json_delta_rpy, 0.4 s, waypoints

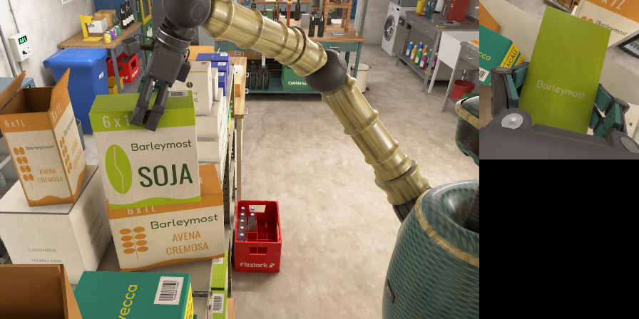R 811 -1 1712, 43 7 -90, 18 -98 1, 94. Camera 595 708 2039, 3 -85 -53, -100 -3 0

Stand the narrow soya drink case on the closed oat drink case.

{"arm": {"position": {"x": -1.7, "y": -76.0, "z": 0.7}, "rotation": {"roll": 0.2, "pitch": 0.1, "yaw": 2.7}, "grip": 0.70}}
